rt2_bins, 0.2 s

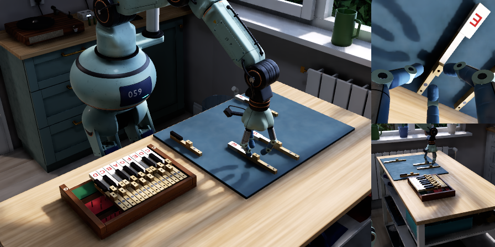R 625 49 65, -1 0 -100, 0 100 0, 34, tips 0 -25 146, 22 13 146, -22 12 146. Base. Camera 1325 -843 837, -64 56 -52, 66 75 -1

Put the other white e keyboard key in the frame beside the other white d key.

0 128 128 127 128 128 128 194 128 128 128 128 128 128 128 128 128 128 128 128
